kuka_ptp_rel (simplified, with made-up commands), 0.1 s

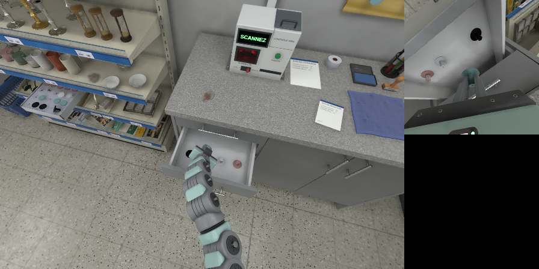R joints -63 -3 27 30 23 -21 -111, 473 389 780, 49 53 -69, -47 83 30, 16. Torso joints 292. Base. Head 60 60. Camera 254 58 1603, 25 43 -87, 87 -50 0

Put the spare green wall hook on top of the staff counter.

PTP_REL {A1 3.21, A2 -0.16, A3 -2.31, A4 0.67, A5 -1.70, A6 0.26, A7 3.42}
GRIP(0.0)
